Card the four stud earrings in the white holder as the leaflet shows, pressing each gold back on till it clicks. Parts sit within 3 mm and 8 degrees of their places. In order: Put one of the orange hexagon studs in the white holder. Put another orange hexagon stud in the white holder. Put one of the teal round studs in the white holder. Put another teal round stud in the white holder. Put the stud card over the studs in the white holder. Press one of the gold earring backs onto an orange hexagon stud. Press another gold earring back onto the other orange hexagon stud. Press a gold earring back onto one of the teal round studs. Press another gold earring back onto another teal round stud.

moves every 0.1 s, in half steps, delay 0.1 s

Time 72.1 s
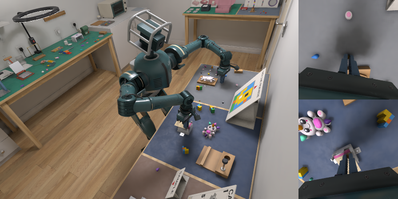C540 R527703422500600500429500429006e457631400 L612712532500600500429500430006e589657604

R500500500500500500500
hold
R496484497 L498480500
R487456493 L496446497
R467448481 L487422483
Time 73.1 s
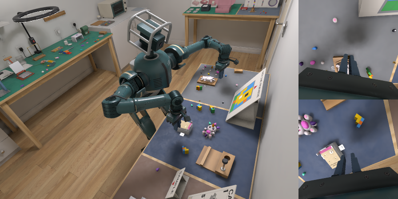C540 R509694411501600500429501430017e432633401 L601694518500600500427500432006e599656589

R418500449 L432498409500504500500
R431500460 L432500409500506500500
R454500473e465518511 L432502409e527480395
R480500486 L432502409498504502500e517474393
L432500409498504502500
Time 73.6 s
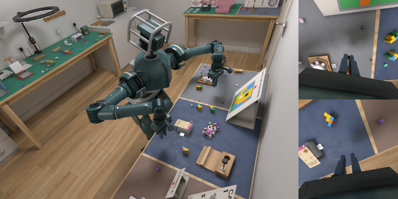C540 R492694401500600501429501430017e416641404 L584694495501600501424501435006e607654562

L434500411500506502500
L434498409498506500500
L432500409498506500500
L432500409
L432500411500504500500
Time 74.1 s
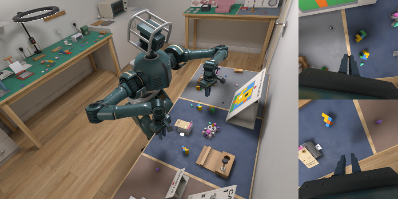C540 R492694401500600500429500430017e417641404 L566694472500600500421500439006e604652531

L432500411498506500500
L432500409498506500500e452488403
L432500409498506502500e445486408
L432500411
L432500411498504500500
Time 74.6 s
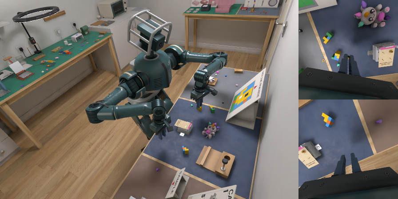C540 R492694401500600500429500430017e417641404 L548694448500600500419500442006e591650506

L434502409500506500500
L439506417
L450514433498504500500
L468516455
L488510479
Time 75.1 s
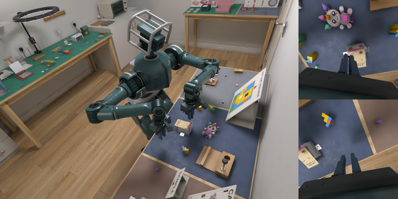C540 R492694401500600500429500430017e417641404 L532696428500600500416501445006e573650489

hold
L500500500
hold
hold
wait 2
L497514505
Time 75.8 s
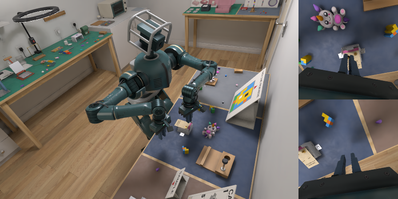C540 R492694401500600500429500430017e417641404 L531697427500600500416500445006e573651489

L492526511
L494528509
L497518504
hold
hold
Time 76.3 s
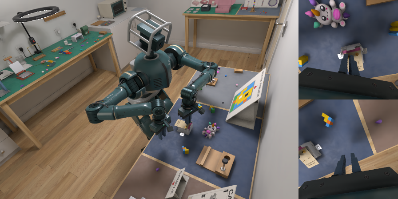C540 R492694401500600500429500430017e417641404 L530702428500600500416500445006e574653489

L500500500
hold
L500502500
L500508500
L500514500
L500516500
L500514500
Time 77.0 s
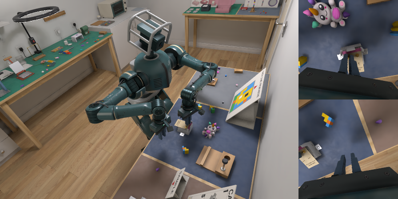C540 R492694401500600500429500430017e417641404 L530703428500600500416500445006e574654489

L500516500
L500516500e500500500
L500508500
L500500500
L500498500
